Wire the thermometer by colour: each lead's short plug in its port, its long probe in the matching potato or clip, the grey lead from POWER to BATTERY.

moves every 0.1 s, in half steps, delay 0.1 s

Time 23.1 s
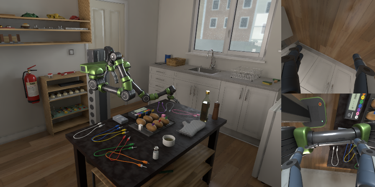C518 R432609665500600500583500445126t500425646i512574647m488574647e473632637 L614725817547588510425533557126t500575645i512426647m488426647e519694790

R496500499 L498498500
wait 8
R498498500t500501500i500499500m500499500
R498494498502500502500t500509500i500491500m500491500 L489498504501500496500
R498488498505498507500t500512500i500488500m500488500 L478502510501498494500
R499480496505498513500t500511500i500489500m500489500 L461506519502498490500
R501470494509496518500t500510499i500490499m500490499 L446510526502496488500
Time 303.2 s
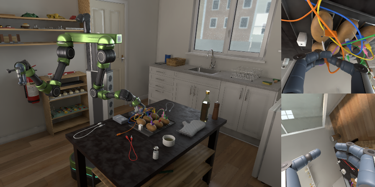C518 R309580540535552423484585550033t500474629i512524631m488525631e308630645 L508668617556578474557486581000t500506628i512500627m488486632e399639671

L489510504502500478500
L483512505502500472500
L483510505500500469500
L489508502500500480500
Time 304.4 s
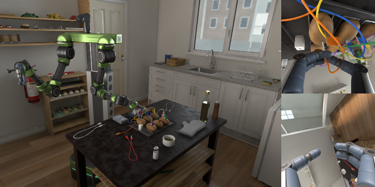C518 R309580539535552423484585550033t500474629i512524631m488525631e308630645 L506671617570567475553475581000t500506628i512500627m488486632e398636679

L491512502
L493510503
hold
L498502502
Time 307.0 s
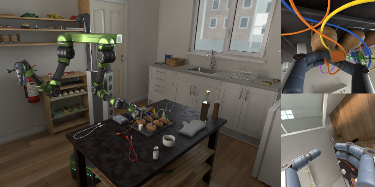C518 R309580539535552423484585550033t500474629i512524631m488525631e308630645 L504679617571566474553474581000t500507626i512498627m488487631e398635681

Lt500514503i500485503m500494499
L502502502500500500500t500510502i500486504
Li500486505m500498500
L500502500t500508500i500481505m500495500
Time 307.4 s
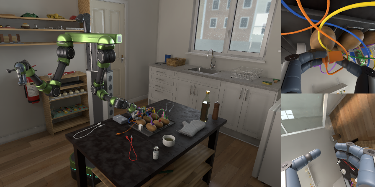C518 R309580540535552422484585550033t500474629i512524631m488525631e308630645 L504678618571566474553474581021t500522630i512489627m488480630e398635681

L502492500t500510499i500477505m500492499
L502476500i500475505m500492499
L504456501t500503500i500484503m500496500
L503436505i500500501m500500501
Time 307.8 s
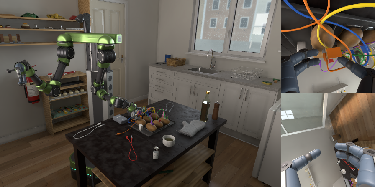C518 R309580539535552423484585550033t500474629i512524631m488525631e307630645 L504675617571566474553474581046t500532629i512465632m488472630e398635682

L503410505498500500500t500498500i500508499m500502501
L504394503492502498500t500497500i500509499
L503404486482508498500t500497500m500502500
L501432467471512500500t500497500
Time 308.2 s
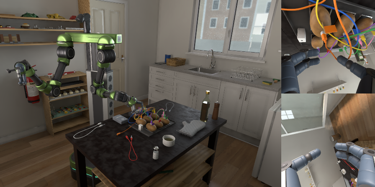C518 R309580540535552423484585550033t500474629i512524631m488525631e307630645 L504661617571565472554476581039t500529629i512473631m488474631e397634682

L498464451465516501500t500498500i500502500
L496486442462518504500
L495498438460520506500
L493500437460518506500
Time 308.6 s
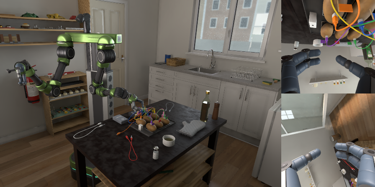C518 R309580539535552423484585550033t500474629i512524631m488525631e307630645 L503654608566558453562493579035t500526629i512475631m488475631e395634681

L490502439460518506500
L490502441460518508500
L487500442460516508500
L487496444457516510500
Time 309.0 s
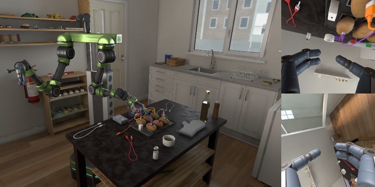C518 R309580539535552423484585550033t500474629i512524631m488525631e308630645 L501654595557545431570517569035t500526629i512475631m488475631e394634679

L485494446459514510500
L486494448459514510500
L486490450459512510500
L487490452459512510500
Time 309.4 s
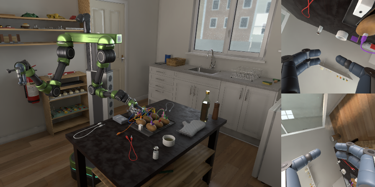C518 R309580539535552423484585550033t500474629i512524631m488525631e308630645 L499653586550531419574534558035t500526629i512475631m488475631e394635678

L487486456457512511500
L486486458457510511500
L487484463459510512500
L487482465459510512500
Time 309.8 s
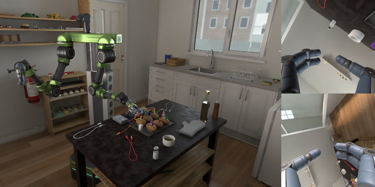C518 R309580539535552423484585550033t500474629i512524631m488525631e308630645 L496650577542510410574554540034t500526629i512475631m488475631e395635677

L488480467459508512500
L490480469458508514500
L492480472458508514500
L493480474458506514500
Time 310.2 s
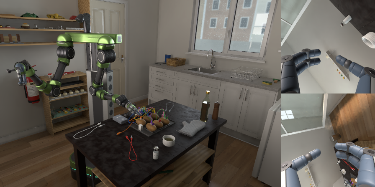C518 R309580539535552423484585550033t500474629i512524631m488525631e308630645 L494646572538492408571566524034t500526629i512475631m488475631e396636676

L495478476458506514500
L494478478458506514500
L497476483458506514500
L497478485460504514500
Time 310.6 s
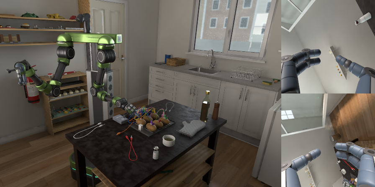C518 R309580539535552423484585550033t500474629i512524631m488525631e308630645 L493642567537472411566575503034t500526629i512475631m488475631e399637676

L501478486460504516500
L502480488460504516500
L506480491459502518500
L506482493459502518500
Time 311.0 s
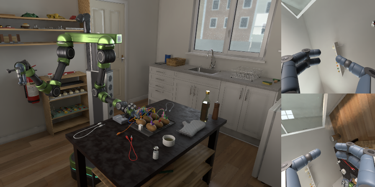C518 R309580539535552423484585550033t500474629i512524631m488525631e308630645 L493638565539452421557580480034t500526629i512475631m488475631e403639674

L507482495459502518500
L507484495459502518500
L511486498459500518500
L513486499461500519500
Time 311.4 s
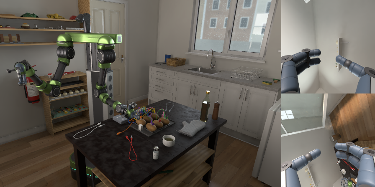C518 R309580539535552423484585550033t500474629i512524631m488525631e308630645 L494635564544440432549579462034t500526629i512475631m488475631e406640673

L514488501461498519500
L516492503461498521500
L518494504461498521500
L518496504463498523500
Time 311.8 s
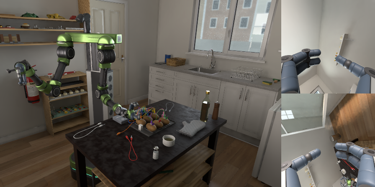C518 R309580539535552423484585550033t500474629i512524631m488525631e308630645 L497633564551432448541573445034t500526629i512475631m488475631e410642671

L518498504463496523500
L519502506463494523500
L521506506463494523500
L521508506463494523500
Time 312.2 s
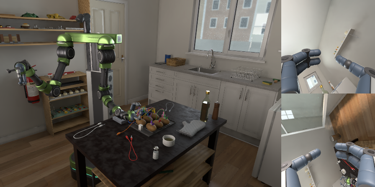C518 R309580539535552423484585550033t500474629i512524631m488525631e308630645 L501633565563429468532561428034t500526629i512475631m488475631e416643667

L519510506465494523500
L519512506465492523500
L519516506464490525500
L519518506464490525500
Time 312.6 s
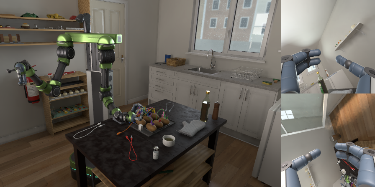C518 R309580539535552423484585550033t500474629i512524631m488525631e308630645 L505635566574434487528549417034t500526629i512475631m488475631e420645663

L518520504466490526500
L518522504466488526500
L516526503468486528500
L516528503468486528500
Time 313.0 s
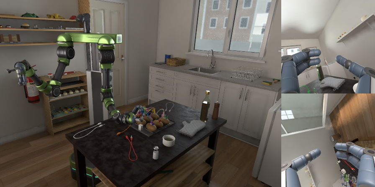C518 R309580539535552423484585550033t500474629i512524631m488525631e308630645 L508639567583444502527536411034t500526629i512475631m488475631e423645660

L512530502468486528500
L512532502468484526500
L508534502470484526500
L508536502472484529500
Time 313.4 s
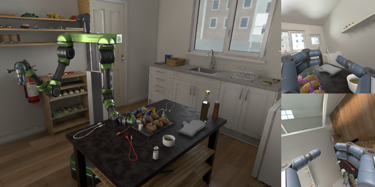C518 R309580539535552423484585550033t500474629i512524631m488525631e308630645 L510645568590460520531523408034t500526629i512475631m488475631e426646654

L504536501472482529500
L502538498472480529500
L498538498472480529500
L496540497474480529500
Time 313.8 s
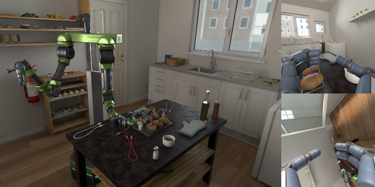C518 R309580539535552423484585550033t500474629i512524631m488525631e308630645 L511652568592480535538513408034t500526629i512475631m488475631e428646647

L495538497475478530500
L493538496475478530500
L489538494477476530500
L487536493477478530500
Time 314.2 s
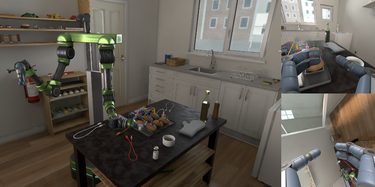C518 R309580539535552423484585550033t500474629i512524631m488525631e308630645 L510660567588503548547507412034t500526629i512475631m488475631e430646640

L491526496485484521500
hold
L498502502
hold
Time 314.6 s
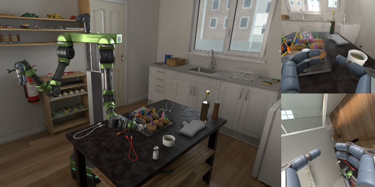C518 R309580539535552423484585550033t500474629i512524631m488525631e308630645 L508665566582516555554506416034t500526629i512475631m488475631e431645634

hold
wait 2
L494512499492492511500
L487524495485482521500
L479534492482476529500
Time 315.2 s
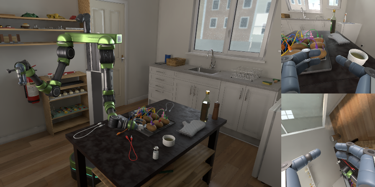C518 R309580539535552423484585550033t500474629i512524631m488525631e308630645 L508666566580520556556505417034t500526629i512475631m488475631e432645633

L475536491483474531500
L473536492485474532500
L471532490485474532500
L469530492487472532500
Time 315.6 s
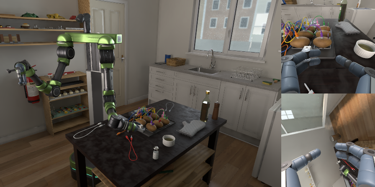C518 R309580539535552423484585550033t500474629i512524631m488525631e308630645 L503674564563542565568510428034t500526629i512475631m488475631e434643624

L467528491487472532500
L466526489489472534500
L464522488489472534500
L464520488493472533500
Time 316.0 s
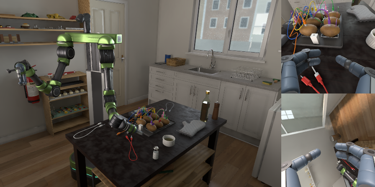C518 R309580539535552423484585550033t500474629i512524631m488525631e308630645 L497679562545555570576518437034t500526629i512475631m488475631e436641619

L463516490493472533500
L469512492496476530500
L475508495497480524500
L484504497499486514500
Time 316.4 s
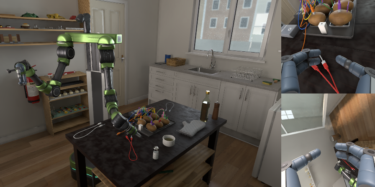C518 R309580539535552423484585550033t500474629i512524631m488525631e308630645 L490682560522564573580531449034t500526629i512475631m488475631e439638612

hold
L498498502500498502500
hold
hold
hold
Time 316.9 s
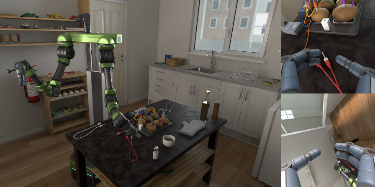C518 R309580539535552423484585550033t500474629i512524631m488525631e308630645 L489682560515565574581535453034t500526629i512475631m488475631e440637609

hold
L495510503t500495500i500505500m500505500
L489524506500502502500
L486532507t500495500i500505500m500505500
L484534507t500498499i500502499m500502499
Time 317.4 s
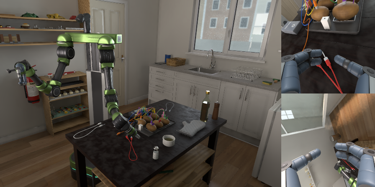C518 R309580539535552423484585550033t500474629i512524631m488525631e308630645 L488685560516565574580535452027t500522629i512479631m488479631e440637610

L489534506t500491495i500507497m500507497
L493534505498502500500t500497499i500503499m500502499
L498528502t500492496i500507497m500506497
L498520502t500501502i500500501m500500501
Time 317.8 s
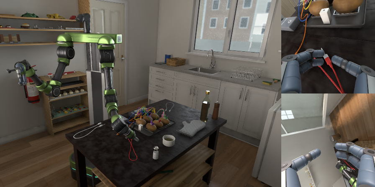C518 R309580539535552423484585550033t500474629i512524631m488525631e308630645 L486691561516565574580535451016t500517627i512484629m488483629e439637611

L500512502t500494498i500505499m500505499
L500506502t500499503i500502502m500502502
L500502502i500503502m500503502
Lt500499503i500503502m500503502
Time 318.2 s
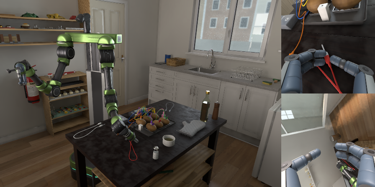C518 R309580539535552423484585550033t500474629i512524631m488525631e308630645 L486694561516566574580535451009t500513627i512487629m488486629e439637611

L500500502t500497502i500504501m500504501
Lt500496501i500505500m500505500
Lt500501500i500505500m500500499
Lt500498499i500502499m500502499
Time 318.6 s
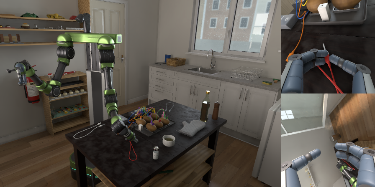C518 R309580539535552423484585550033t500474629i512524631m488525631e308630645 L486694561516566573580535451005t500511630i512492631m488487631e439637610

Lt500490493i500507495m500509495
Lt500482487i500512491m500515492
Lt500481484i500514490m500519489
Lt500484487i500510493m500520488
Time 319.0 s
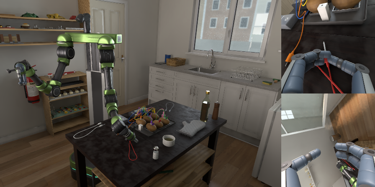C518 R309580539535552423484585550033t500474629i512524631m488525631e308630645 L486694561516566573580535451000t500506626i512499626m488487631e439637610

Lt500485489i500508495m500521488
Lt500485490i500507496
hold
Lm500522487
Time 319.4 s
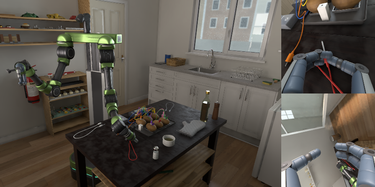C518 R309580539535552423484585550033t500474629i512524631m488525631e308630645 L486694561516566573580535451000t500506626i512501626m488486631e439637610

hold
hold
L499486504500498500500
L499470504498496500500
L500448502496494497500t500486491
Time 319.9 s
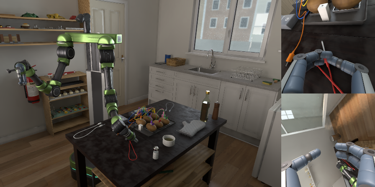C518 R309580539535552423484585550033t500474629i512524631m488525631e308630645 L486693561516566574580535451000t500506626i512501626m488487631e439637610

L498432502495494497500t500490494i500504497m500519489
L494410499493492494500t500493497i500502499m500516491
L491390494491492494500t500496499i500499500m500514492
L485376485485494493500t500494497i500501499m500515491
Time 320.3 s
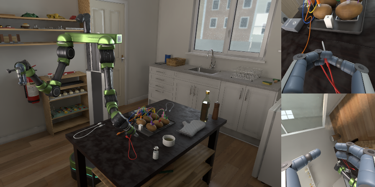C518 R309580539535552423484585550033t500474629i512524631m488525631e308630645 L486681560514568571583531453000t500506627i512500627m488487631e439638612

L480372478481496492500t500492495i500503498m500516490
L474372470477500491500t500489493i500505496m500518488
L470374465475504491500t500487492i500507495m500519487
L469374463471506490500t500486490i500508494m500521485
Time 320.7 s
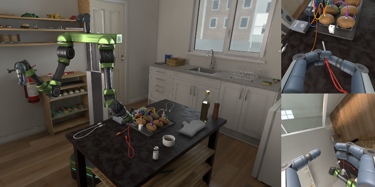C518 R309580539535552423484585550033t500474629i512524631m488525631e308630645 L482659555517576563585521451000t500506628i512500627m488487631e438637610

L467376463468508489500t500484488i500509493m500523484
L470376465464508488500t500485489i500508494
L474374470462508486500i500508494
L478372477460506486500t500486491i500507495
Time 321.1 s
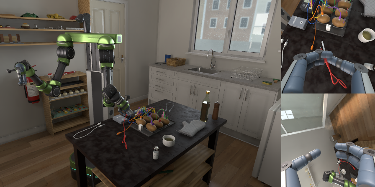C518 R309580539535552423484585550033t500474629i512524631m488525631e308630645 L477635547526587542583502444000t500506627i512501626m488487631e435635604

L483370484460504486500t500489494i500505497m500520487
L489370492458500487500t500492496i500503498m500519488
L495370497458496487500t500489495i500504497m500520487
L498374502457494489500t500492496i500502498m500518488
